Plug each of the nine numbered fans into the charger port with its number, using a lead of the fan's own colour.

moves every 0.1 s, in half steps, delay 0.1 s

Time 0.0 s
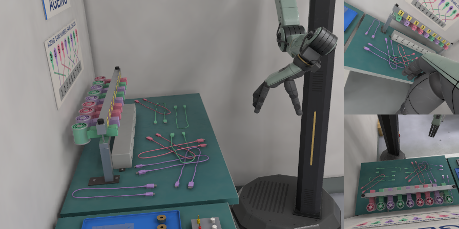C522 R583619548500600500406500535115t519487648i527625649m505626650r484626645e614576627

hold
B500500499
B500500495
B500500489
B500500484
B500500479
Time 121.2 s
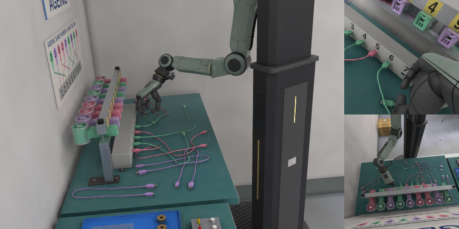C522 R461664664504599485405500469004t522540628i524573631m507553590r487548580e563602649

R501528508
R501518502
R500506500500500500500
hold
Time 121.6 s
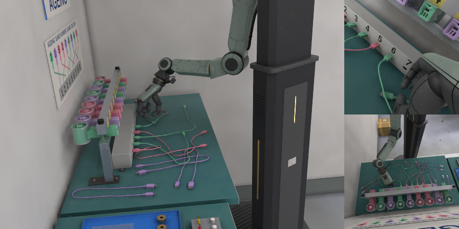C522 R461669666505599486406500465004t522540628i524573631m507553590r487548580e561602650

hold
R501514502
R503528501
R502530499499500498500
R500522500
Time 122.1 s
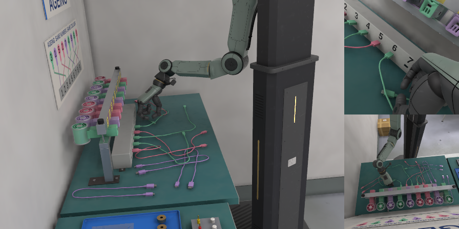C522 R461672666505599486406500465004t522540628i524573631m507553590r487548580e561602650

R500514500
R500510500
R500506500
hold
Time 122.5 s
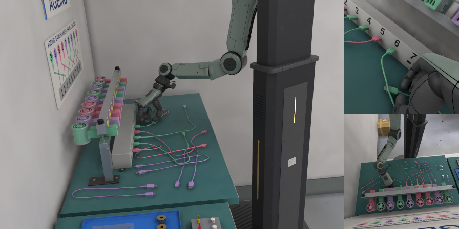C522 R461675666506599486406500465004t522540628i524573630m507553590r487548580e560602651

hold
Rt500503500i500497500
Rt500504500i500495500
hold
Rt500503500i500495500
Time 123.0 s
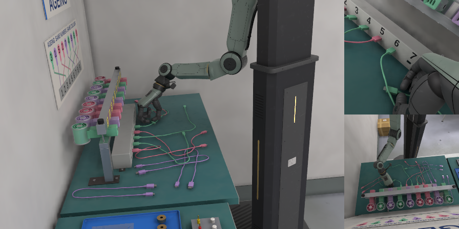C522 R461675666505599486406500465000t522543628i524570630m507553590r487548580e559602651

Rt500503500i500495500
hold
Rt500503500i500495500
Rt500503500i500500501
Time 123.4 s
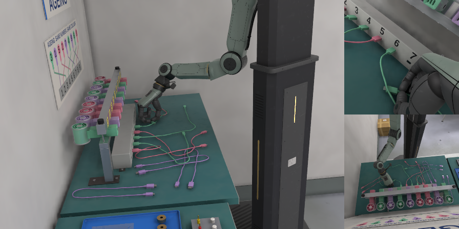C522 R461675666505599486406500465000t522545628i525565631m507553590r487548580e559602651

Rt500501499i500498499m500500499
Rt501504498i501495498m500500497r500500497
R502500499t501504498i501494497m501500496r500500496
R502492499t501505498m500500496
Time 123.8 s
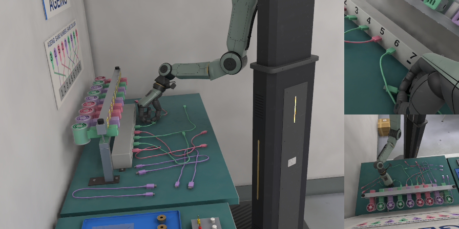C522 R461675666505599486406500465000t522546628i525564631m508553588r487548578e559602651

R502486499t501506497i501494497m500500496r500500496
R500482500t501504498i501496498m500500496
R500482500m500500496r500500497
R500480500i501497498m500500496r500501497
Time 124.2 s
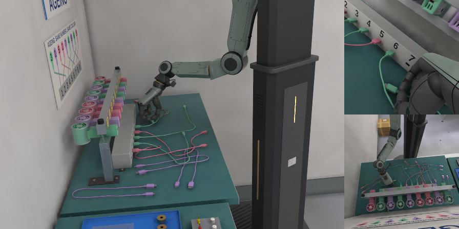C522 R461672666505599486406500465000t522546628i525563631m508553583r487548574e560602651

R500484500m500500496r500501497
Rm500501497
Rr500501498
hold
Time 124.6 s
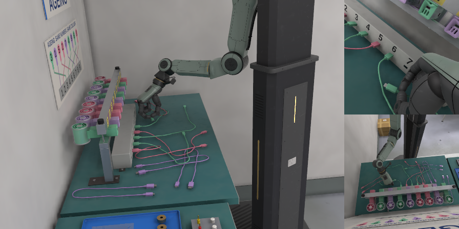C522 R461670666505599486406500465000t523546628i526564630m508554578r487550570e561602650

hold
R503482503
R511468506500498500500
R531472517500494500500
R551484528500492500500
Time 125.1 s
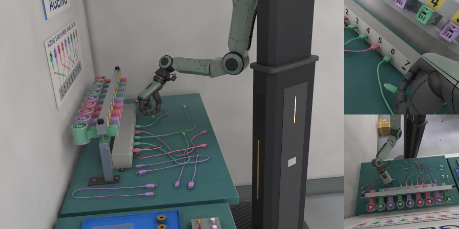C522 R463665667505599486407500464000t523546628i526564630m508554578r487550569e562602650

R566496537500490500500m500500501r500500501
R574502542499488498500m500499502
R572506541499488498500r500500502
R563512536499490498500m500499502r500500502
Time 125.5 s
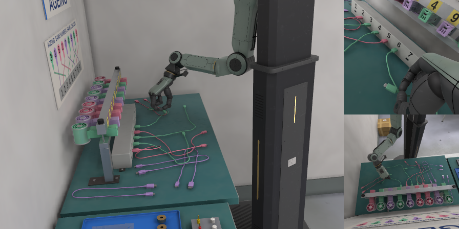C522 R478664676506599486410499457000t523546628i526564630m508553579r487550570e567603649

R549522529501492497500m500500502
R534532518m500500502r500499502
R516534508
R506530504
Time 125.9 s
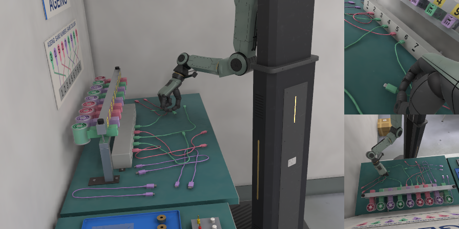C522 R487670681507599487412500453000t523546628i526564630m508553581r487550572e569603648

R501522502m500500499r500501499
R500516500m500500498r500501498
R500510500m500501497r500501497
R500506500
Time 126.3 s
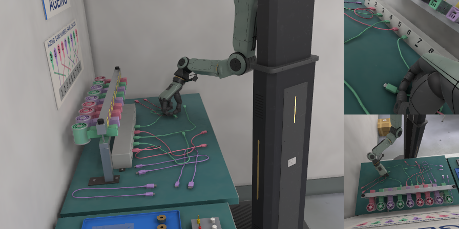C522 R487674681508599487412500453000t523546628i526564630m508553580r487550572e568603649

hold
hold
Rt500503499m500500499
Rt500501499i500500499m500499502r500500502
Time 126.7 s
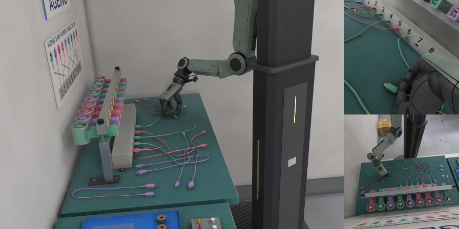C522 R487675681508599487412501453000t523546628i526563630m508554579r487550570e568603649

Rt500497500i499505500m500499506r500499506
Rt500494500i498509500m500498509r500497508
Ri498509501m500498506r500498508
Rm500499504
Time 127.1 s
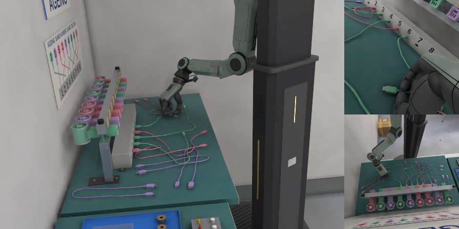C522 R487675681508599487412501453000t522542628i524570630m508552586r487548577e568603649

Ri500502500m500501503
R500502500m500501502
R500500500m500501502
R500490500
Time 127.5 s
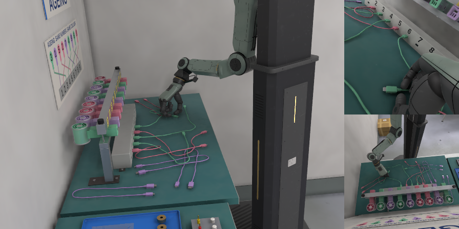C522 R487675681508599487412501453004t522540628i524573630m508552589r487548580e568603649

R500482500
R500474500
R500472500
R500482500
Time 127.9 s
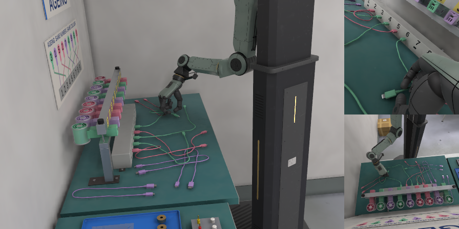C522 R487670681507599487412500453004t522540628i524573630m508552590r487548580e569603648

hold
hold
hold
R497484503500502500500
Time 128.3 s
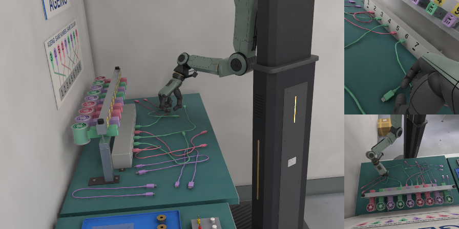C522 R487669681507599487412501453004t522540628i524573630m508552590r487548580e569603648

R491468510500508500500
R485472517499520498500
R481486523497532497500
R477492529497542497500
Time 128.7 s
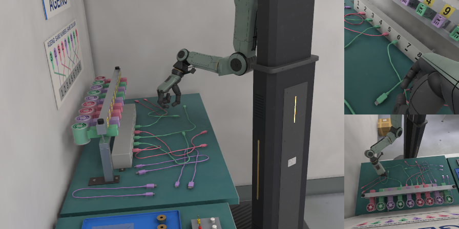C522 R485664684507599486407501463004t522540628i524573630m508552590r487548580e569603648

R473494533496550495500
R472496536496556495500
R469496539497560497500
R469496539497562497500
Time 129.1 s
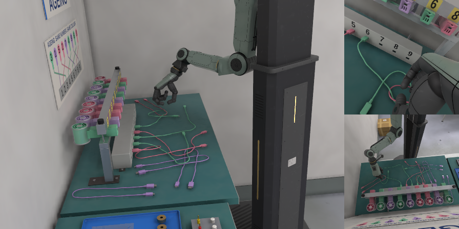C522 R479663691504598480400504501004t522540628i524573630m508552590r487548580e569603648

R469498539497564497500
R469498539495562498500
R468498537495560498500
R468498537496560500500
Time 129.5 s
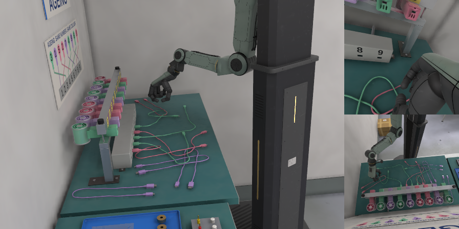C522 R471662700496597475412508546004t522540628i524573630m508552590r487548580e569603648

R470498537496560502500
R470498537496558502500
R469500535496558502500
R469500535496558502500
